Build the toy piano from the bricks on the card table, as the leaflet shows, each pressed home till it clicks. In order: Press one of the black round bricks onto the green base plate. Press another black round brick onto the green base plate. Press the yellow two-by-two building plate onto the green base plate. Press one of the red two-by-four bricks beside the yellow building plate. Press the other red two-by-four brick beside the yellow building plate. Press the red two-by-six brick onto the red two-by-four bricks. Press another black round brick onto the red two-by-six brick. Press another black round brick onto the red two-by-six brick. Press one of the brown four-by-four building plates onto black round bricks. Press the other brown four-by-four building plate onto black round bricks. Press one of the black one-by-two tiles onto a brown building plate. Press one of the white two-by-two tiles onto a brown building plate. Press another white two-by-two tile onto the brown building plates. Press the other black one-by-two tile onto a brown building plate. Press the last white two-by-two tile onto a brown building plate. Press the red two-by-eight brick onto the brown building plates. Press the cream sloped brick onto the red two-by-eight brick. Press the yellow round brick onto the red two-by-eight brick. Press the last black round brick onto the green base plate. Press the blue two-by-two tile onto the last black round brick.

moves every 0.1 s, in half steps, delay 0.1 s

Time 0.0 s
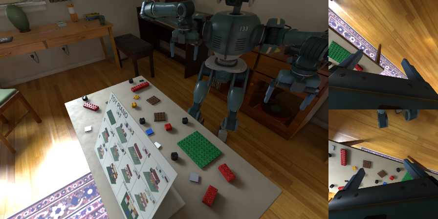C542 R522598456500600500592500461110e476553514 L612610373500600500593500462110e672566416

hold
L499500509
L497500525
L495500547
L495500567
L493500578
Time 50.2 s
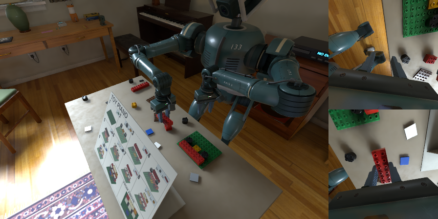C542 R499648388500600501421501439031e465593454 L545646403500600500403500477045e589579343

R575502398498502501500
R574502399
R573506402
R565510411498502501500
R555514424
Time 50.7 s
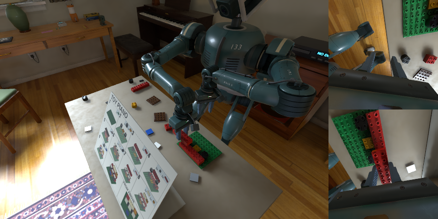C542 R519649362500600501420500440031e486593429 L545646403500600500403500477045e589579343

R536520449
R518524471
R504518488
hold
hold
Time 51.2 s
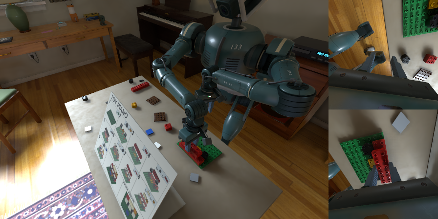C542 R524653355500600500420500440031e495595423 L545646403500600500403500477045e589579343

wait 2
R501502497500502500500
R500504496
R501506497
R500508500
R500510500
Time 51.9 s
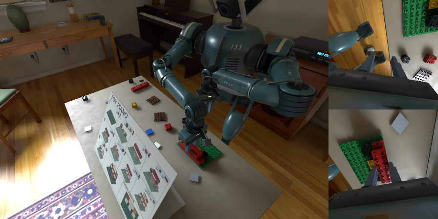C542 R524654354500600500419500441031e495595423 L545646403500600500403500477045e589579343

R500514500
R500518500
R500524500
R498528501502500499500
R498532501
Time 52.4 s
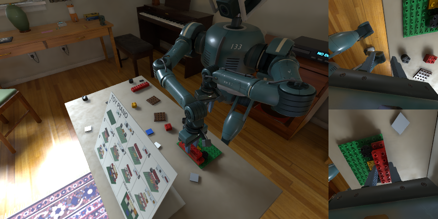C542 R524655354500600499419499441031e495596423 L546646403500600500403500477045e589579343

R498534501
hold
hold
R500514500
R500504500502500499510
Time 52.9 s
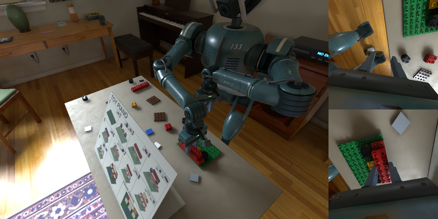C542 R524655354500600499419500441031e495596423 L546646403500600500403500477045e589579343

R500500500502500499506
hold
hold
R498496501
R498482501
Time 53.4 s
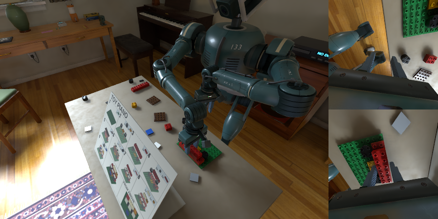C542 R524655354501600500419501441037e495596423 L545646403500600500403500477045e589579343

R499464503500502500500
R494454513501508502500
R483452528501516502500
R465462557500528500500
R449476583500536500509
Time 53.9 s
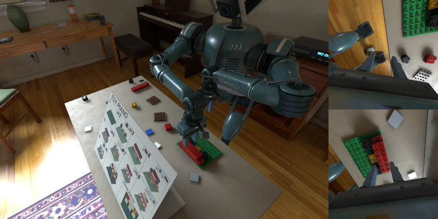C542 R521645360500600500413500450037e488591427 L546646403500600500403500477045e589579343

R437490601500540500500
R436500608500542500500
R433506613502544499500
R433506613502544499500 L496502501
R433506611502544499500 L483504500
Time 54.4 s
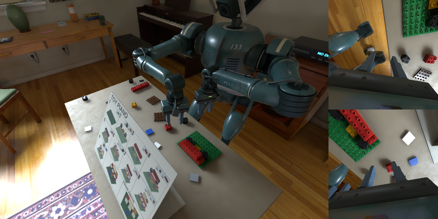C542 R504644388500600499401500486046e465592452 L545646403500600500403500477045e589579343

R435508610502544499500 L465506499
R433508613502544499500 L438510497
R433508613500544500500 L419516498500498500500
R433508611500544500500e481494635 L415522498
R433508611502544499500e493492637 L423526497
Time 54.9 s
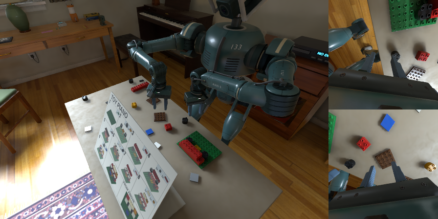C542 R487645416500600499403500525046e456592485 L529649402501600500403501476045e579582348

R433508613502544499500e506490633 L447528498
R433508613502544499500e518488635 L471526499
R435506610502544499500 L489516500
R435504610502544499500
R436506610500542500500
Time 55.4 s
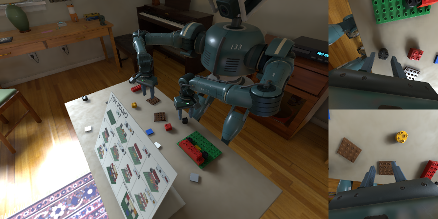C542 R470647445501600499421501561046e461589520 L522655402500600500403500476045e574585351

R435506610501542502500
R435506612503544501500
R435506610502544499500
R435506610500542500500
R436506608500542500500
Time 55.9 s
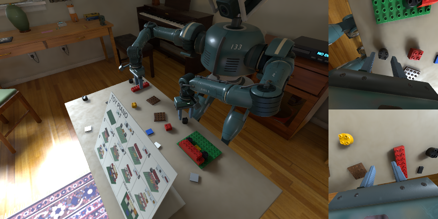C542 R452649474500600500450501587046e478585545 L522654402500600500403500476045e575585351

R436506608500542500500
R438508607500542500500e545492538
R441512599501540502500e535500527
R450518585501534502500
R467524557502524499500
